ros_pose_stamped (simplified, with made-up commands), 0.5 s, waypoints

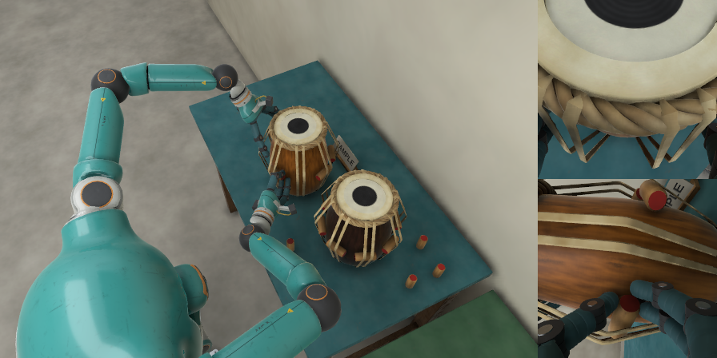R 528 226 908, 75 63 -17, 4 -30 -95, 14, tips 0 -17 146, 12 11 146, -12 18 147. L 569 349 965, 37 -41 -84, -75 -66 -1, 126, tips 0 75 146, 12 -74 146, -12 -74 147. Base. Camera 204 -412 1919, 23 53 -81, 87 -49 -7
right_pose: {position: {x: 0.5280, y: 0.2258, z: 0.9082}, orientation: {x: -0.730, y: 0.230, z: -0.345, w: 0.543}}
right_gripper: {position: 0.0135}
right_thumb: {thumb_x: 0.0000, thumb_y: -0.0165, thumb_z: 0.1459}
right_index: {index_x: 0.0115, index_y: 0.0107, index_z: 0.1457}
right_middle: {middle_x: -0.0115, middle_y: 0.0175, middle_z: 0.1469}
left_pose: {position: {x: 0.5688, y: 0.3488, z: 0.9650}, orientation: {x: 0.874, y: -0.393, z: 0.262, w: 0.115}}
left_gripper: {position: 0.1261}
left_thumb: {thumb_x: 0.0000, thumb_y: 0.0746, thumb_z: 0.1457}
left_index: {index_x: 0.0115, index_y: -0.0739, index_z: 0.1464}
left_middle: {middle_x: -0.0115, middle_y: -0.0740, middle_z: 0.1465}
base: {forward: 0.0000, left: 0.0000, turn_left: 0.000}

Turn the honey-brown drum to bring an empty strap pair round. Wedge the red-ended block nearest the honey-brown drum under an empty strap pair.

right_pose: {position: {x: 0.5295, y: 0.2266, z: 0.8930}, orientation: {x: -0.730, y: 0.230, z: -0.345, w: 0.543}}
right_gripper: {position: 0.0000}
right_thumb: {thumb_x: 0.0000, thumb_y: -0.0136, thumb_z: 0.1449}
right_index: {index_x: 0.0115, index_y: 0.0129, index_z: 0.1458}
right_middle: {middle_x: -0.0115, middle_y: 0.0110, middle_z: 0.1449}
left_pose: {position: {x: 0.5688, y: 0.3487, z: 0.9654}, orientation: {x: 0.874, y: -0.393, z: 0.263, w: 0.115}}
left_thumb: {thumb_x: 0.0000, thumb_y: 0.0741, thumb_z: 0.1464}
left_index: {index_x: 0.0115, index_y: -0.0748, index_z: 0.1459}
left_middle: {middle_x: -0.0115, middle_y: -0.0745, middle_z: 0.1459}
base: {forward: 0.0001, left: 0.0000, turn_left: 0.000}
